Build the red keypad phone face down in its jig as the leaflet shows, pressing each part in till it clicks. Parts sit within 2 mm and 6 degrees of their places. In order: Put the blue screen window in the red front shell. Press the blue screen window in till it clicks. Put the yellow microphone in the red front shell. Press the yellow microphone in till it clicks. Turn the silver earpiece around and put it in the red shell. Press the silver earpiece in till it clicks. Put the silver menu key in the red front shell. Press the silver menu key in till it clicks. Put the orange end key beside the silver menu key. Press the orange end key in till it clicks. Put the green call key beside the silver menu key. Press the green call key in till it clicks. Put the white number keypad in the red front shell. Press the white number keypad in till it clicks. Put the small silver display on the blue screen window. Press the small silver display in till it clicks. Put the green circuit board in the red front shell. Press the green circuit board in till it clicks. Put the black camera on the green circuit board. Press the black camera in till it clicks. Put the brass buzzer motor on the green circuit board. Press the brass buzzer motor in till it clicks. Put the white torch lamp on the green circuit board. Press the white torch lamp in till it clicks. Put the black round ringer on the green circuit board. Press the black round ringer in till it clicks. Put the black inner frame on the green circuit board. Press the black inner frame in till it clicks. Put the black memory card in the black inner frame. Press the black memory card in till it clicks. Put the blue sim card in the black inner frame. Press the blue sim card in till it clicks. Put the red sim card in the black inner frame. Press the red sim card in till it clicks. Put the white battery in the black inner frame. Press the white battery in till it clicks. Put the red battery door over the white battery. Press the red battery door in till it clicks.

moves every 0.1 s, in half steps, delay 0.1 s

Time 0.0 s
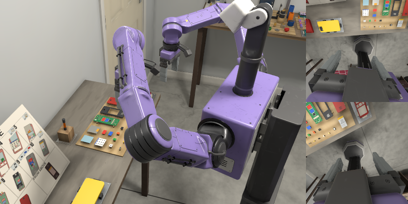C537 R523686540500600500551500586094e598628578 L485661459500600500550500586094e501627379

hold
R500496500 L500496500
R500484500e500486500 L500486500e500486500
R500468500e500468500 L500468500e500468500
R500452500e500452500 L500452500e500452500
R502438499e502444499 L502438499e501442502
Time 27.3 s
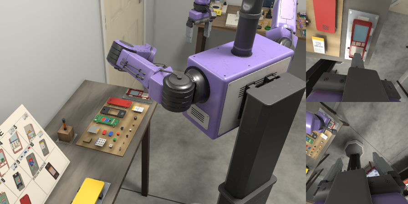C537 R554656569500600500582500558094e638597572 L498731572500600500527500596000e474639500

L455444429
L442450408
L434458397
L430462395
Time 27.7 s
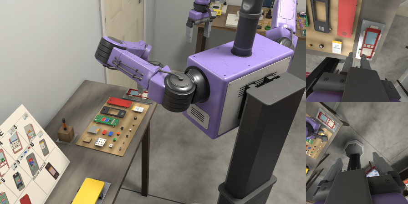C537 R554656569500600500582500558094e638597572 L489722559500600501527499596026e464631487

L426468396
L422472401
L418482399497502500500
L420492398
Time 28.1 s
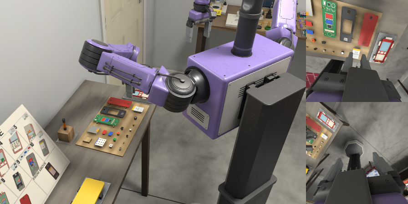C537 R554656569500600500582500558094e638597572 L476717542500600501527499596026e455626468

L434506390
L451516382498502501500
L470524375
L486528373
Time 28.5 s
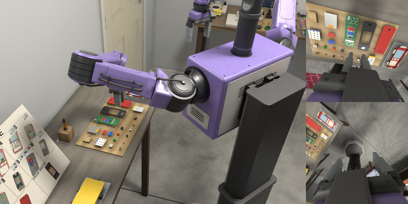C537 R554656569500600500582500558094e638597572 L467719523500600501529499596026e452626448

L498530372
L505532372497502500500
L508532372
L512534377
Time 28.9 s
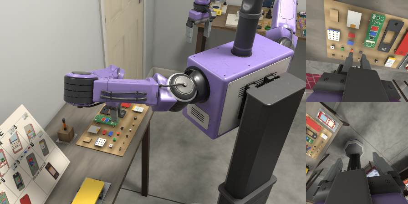C537 R554656569500600500582500558094e638597572 L466723504500600501529499596026e452630432

L513536389
L515538402e574620371
L512540422e573598399
L509538438e559562432
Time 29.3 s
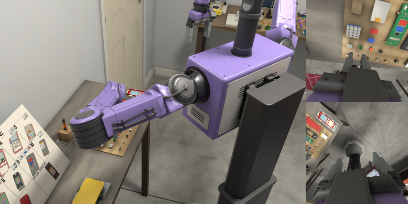C537 R554656568500600500582500558094e638597572 L469729486501600501530499596026e461647408

L504528462e534528465
Le514508485
hold
hold
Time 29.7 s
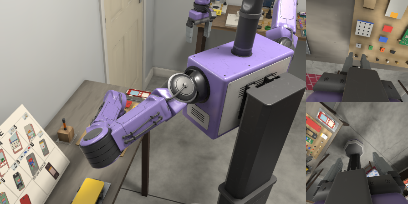C537 R554656569500600500582500558094e638597572 L469733480500600500530500596026e469655399

hold
L500510500500502500497
L500518500500504500500
L500528500
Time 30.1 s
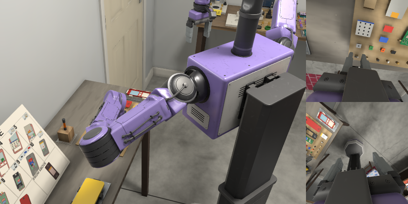C537 R554656569500600500582500558094e638597572 L469734479500600500530500595023e468655399

L500530500
L500522500
hold
L500502500
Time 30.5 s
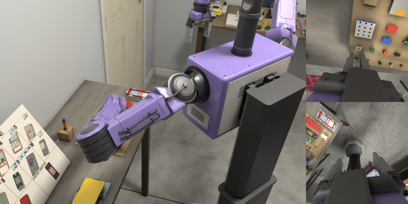C537 R554656569500600500582500558094e638597572 L469738479500600500531500595023e466654401

L500500500501500502497
hold
L500500500500500500497
hold
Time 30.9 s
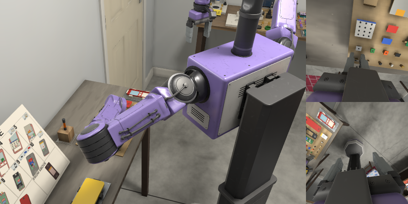C537 R554656569500600500582500558094e638597572 L469738479500600500531500595017e467654401

L500500500500502500497
hold
L500500500500500500497
hold
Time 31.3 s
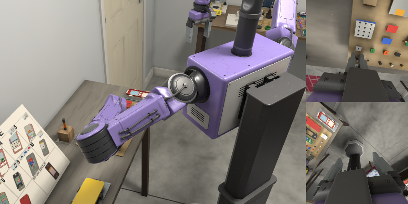C537 R554656569500600500582500558094e638597572 L469738480500600500532500595014e467654401

L500500500500500500497
hold
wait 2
L500486500
L497470502
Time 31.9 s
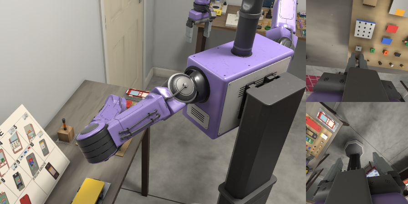C537 R554656569500600500582500558094e638597572 L469738480500600500532500595013e467654401

L485446521
L470430540500498500500
L458426558500484500500
L455432563500468500500
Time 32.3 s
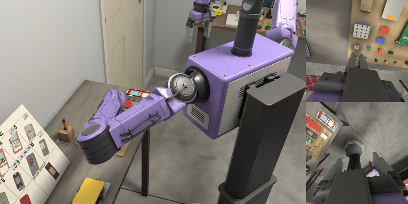C537 R554656568500600500582500558094e638597572 L467731482500600500532500595013e466653401

L457442564500456500500
L462450560500454500500
L466454555500452500500
L467458554500452500500
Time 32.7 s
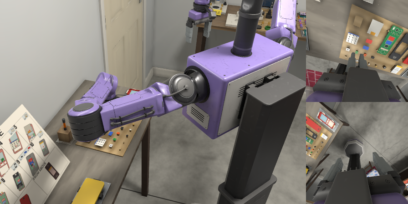C537 R554656569500600500582500558094e638597572 L459720494500600500508500600013e457639415

L469460553502452499500
L472464553502452499500
L475466551502452499500
L477468549500452500500
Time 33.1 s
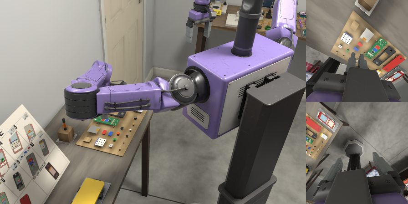C537 R554656569500600500582500558094e638597572 L454713503500600500479500598013e454631424

L478468548500452500500
L480468547501454502500
L483470547501454502500
L483472547500452500500
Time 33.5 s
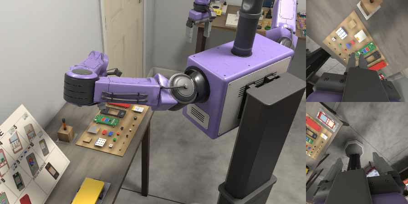C537 R554656569500600500582500558094e638597572 L450707511500600500453500588013e453626432

L486472548500452500500
L488474548500452500500
L492474550501452502500
L493476552501452502500
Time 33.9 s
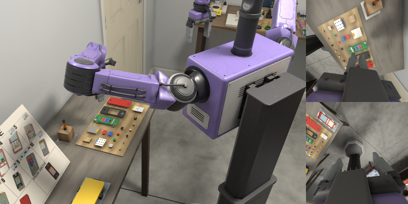C537 R554656569500600500582500558094e638597572 L448703519500600500430500571013e453623440

L498478551500452500500
L500480550500454500500
L504482549500454500500
L508482551501454502500
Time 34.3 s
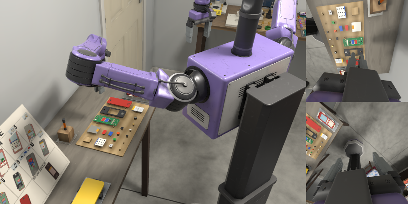C537 R554656569500600500582500558094e638597572 L447699528500600499413500549013e453621449

L512486551502452499500
L515486551502452499500
L518490549500452500500
L521492549501452502500
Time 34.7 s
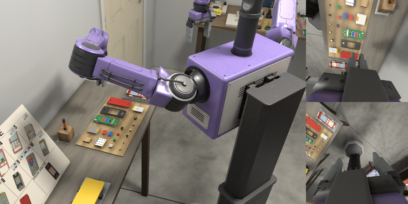C537 R554656569500600500582500558094e638597572 L449697537501600500403501522013e454619457

L526496548501452502500
L527500547501452502500
L530502547500454500500
L532504546500454500500
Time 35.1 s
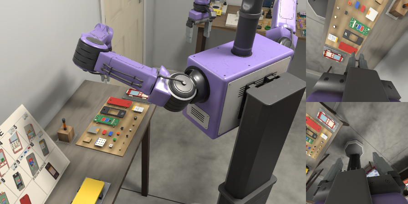C537 R554656569500600500582500558094e638597572 L453696545500600500400500494013e456619465

L533506545502452499500
L535510544500452500500
L534512542500452500500
L536516543500452500500
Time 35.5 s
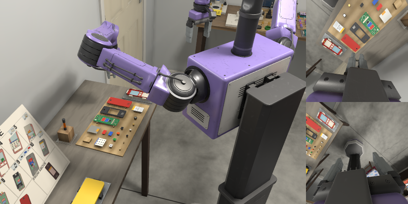C537 R554656569500600500582500558094e638597572 L459697553500600499406500467013e459620473

L536520543501452502500
L538522542503452500500
L538526542500454500500
L536530543502452499500
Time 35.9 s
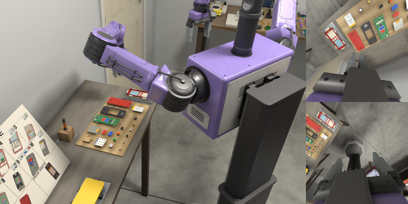C537 R554656569500600500582500558094e638597572 L465701560500600500419500441013e462623480

L536536543500452500500
L534540542501452502500
L531546542500452500500
L531552542500452500500
